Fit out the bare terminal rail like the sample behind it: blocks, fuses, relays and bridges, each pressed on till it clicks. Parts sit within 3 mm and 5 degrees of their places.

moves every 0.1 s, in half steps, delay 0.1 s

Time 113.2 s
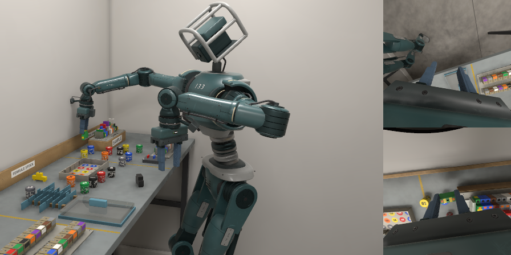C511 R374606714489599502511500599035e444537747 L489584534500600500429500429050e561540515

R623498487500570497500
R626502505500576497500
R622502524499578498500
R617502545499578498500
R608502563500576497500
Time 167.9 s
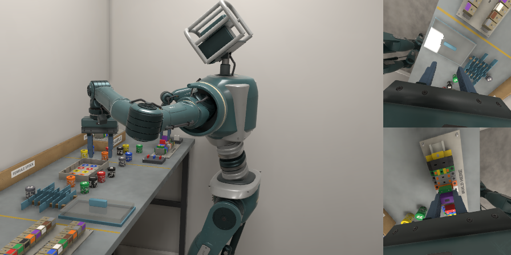C511 R472616735499600500598501482028e544542747 L432584553500600500400500491050e475540493

R501528502
R501534502
R503536500
R503532500
hold
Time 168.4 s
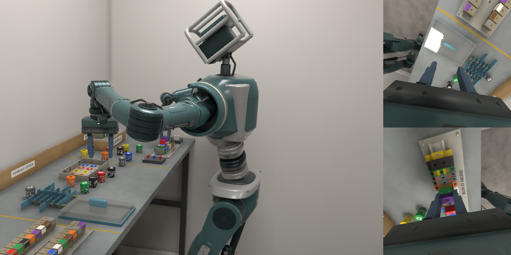C511 R472618735499600501598501482028e543543747 L432584553500600500400500491050e475540493

hold
R503538500
R503544500
R503546500
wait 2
R503526500
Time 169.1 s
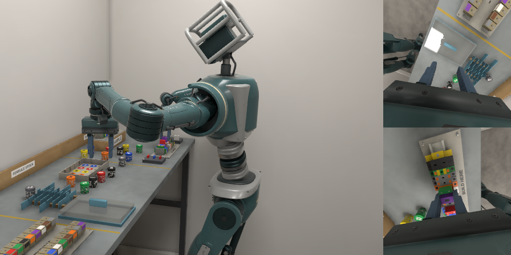C511 R472618735499600501598501482028e543543747 L432584553500600500400500491050e475540493

R503508500
R503502500
R501498502
hold
R500496500
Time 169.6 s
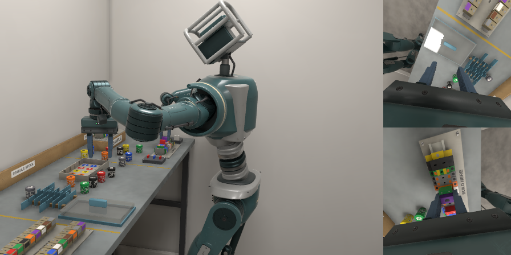C511 R472618735499600500598501482028e544543747 L431584554500600500400500491050e475540493

hold
hold
R503496500500500500510
R503496500499500498507
hold
hold
